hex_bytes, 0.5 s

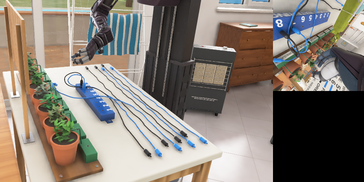R -246 367 1140, -92 31 -25, 34 26 -91, 19, tips 12 23 105, 20 55 105, 5 55 105, -8 34 55, -18 32 50. Base. Camera 536, 4 40 92, 100 -9 0

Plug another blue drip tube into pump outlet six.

86C5B69C076F9B0418C22800800800800800800800800800800800800800800800800800800
